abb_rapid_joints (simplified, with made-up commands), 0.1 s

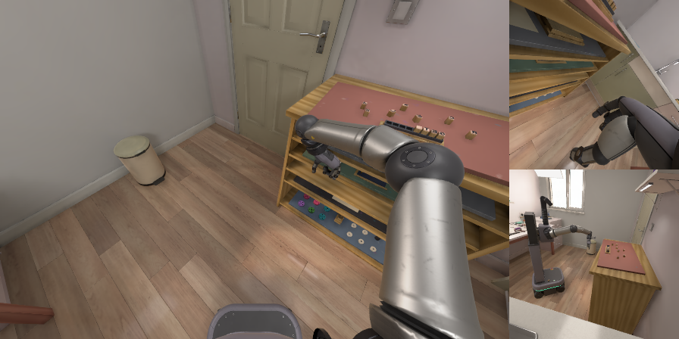R joints 114 26 44 69 103 99 -34, 543 -249 772, 0 0 -100, -44 -90 0, 39, tips 12 4 104, 13 75 105, 6 37 62, -8 33 55. Torso joints 583. Base. Head 0 48. Camera 130 -1 1254, 67 0 -74, 0 -100 0
MoveAbsJ [113.9,26.0,44.2,69.4,103.3,99.0,-33.9], v10, fine, tool0;
g_MoveTo 38.9;
Set_thumb [12.4,4.2,104.3];
Set_index [12.9,74.7,105.3];
Set_middle [5.6,36.9,62.1];
Set_ring [-8.3,33.4,54.9];
Set_torso [582.7];
Set_base [0.0,0.0,0.0];
Set_head [0.0,47.9];

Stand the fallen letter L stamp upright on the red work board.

MoveAbsJ [114.0,26.0,44.3,69.4,103.3,99.2,-33.9], v150, fine, tool0;
g_MoveTo 38.8;
Set_thumb [12.5,4.3,104.3];
Set_index [12.2,74.5,105.0];
Set_middle [5.6,36.9,62.2];
Set_ring [-8.4,33.3,54.4];
Set_torso [558.3];
Set_base [0.2,-0.1,0.0];
